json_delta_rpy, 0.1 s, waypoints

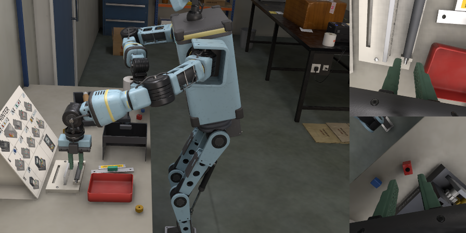R 284 -43 80, 0 0 -100, 44 90 -1, 34. L 507 544 92, -1 -1 -100, -100 1 1, 23. Base. Camera 283 1873 959, -9 -89 -44, -100 6 7

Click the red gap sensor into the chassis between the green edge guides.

{"right": {"position": {"x": -5.0, "y": 0.3, "z": -35.0}, "rotation": {"roll": 0.0, "pitch": 0.1, "yaw": -0.3}}, "left": {"position": {"x": 0.4, "y": 0.2, "z": 0.6}, "rotation": {"roll": 0.4, "pitch": 0.0, "yaw": -0.4}}, "base": {"forward": 0.1, "left": 0.1, "turn_left": 0.0}}
